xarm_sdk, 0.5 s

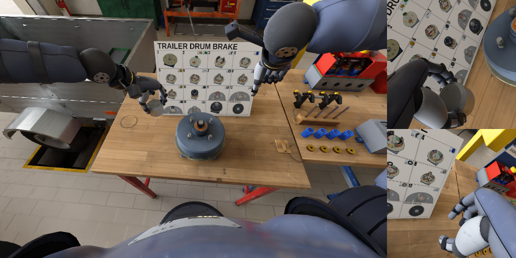R 451 -250 1093, 0 0 -100, 77 -64 0, 19, tips 15 24 124, 15 71 126, 6 44 74, -10 40 66, -21 39 60. L 500 84 1005, -1 2 -100, -65 76 2, 49, tips 15 -13 124, 24 -77 125, 6 -78 125, -10 -41 57, -22 -41 52. Base. Head -7 56. Camera 121 -9 1394, 55 -7 -83, -13 -99 0
right.set_servo_cartesian([451.4, -250.4, 1093.1, -179.9, 0.0, 49.9])
right.set_gripper_position(164)
right.move_thumb(15.1, 23.5, 124.1)
right.move_index(15.1, 70.6, 125.5)
right.move_middle(6.2, 43.6, 73.8)
right.move_ring(-9.5, 39.9, 65.8)
right.move_little(-21.2, 38.9, 59.7)
left.set_servo_cartesian([500.4, 83.8, 1004.9, 178.7, 0.2, -139.4])
left.set_gripper_position(433)
left.move_thumb(14.8, -13.2, 124.4)
left.move_index(24.1, -76.7, 125.2)
left.move_middle(5.6, -77.6, 125.2)
left.move_ring(-9.5, -41.4, 56.8)
left.move_little(-21.7, -41.4, 51.5)
base.move(0.0, 0.0, 0.0)
head.move(-7.2, 56.1)

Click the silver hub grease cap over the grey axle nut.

right.set_servo_cartesian([451.3, -250.6, 1092.7, -179.9, -0.1, 50.0])
right.set_gripper_position(158)
right.move_thumb(15.2, 23.2, 124.1)
right.move_index(14.5, 69.8, 125.4)
right.move_middle(5.8, 43.1, 73.6)
right.move_ring(-9.6, 39.9, 65.8)
right.move_little(-21.0, 38.8, 59.7)
left.set_servo_cartesian([437.5, -13.4, 1045.9, 179.5, -0.2, -126.6])
left.set_gripper_position(299)
left.move_thumb(18.7, -55.9, 111.0)
left.move_index(21.8, -54.7, 120.1)
left.move_middle(5.3, -55.3, 118.1)
left.move_ring(-10.5, -42.3, 55.8)
left.move_little(-21.6, -42.2, 50.5)
head.move(-7.1, 56.1)
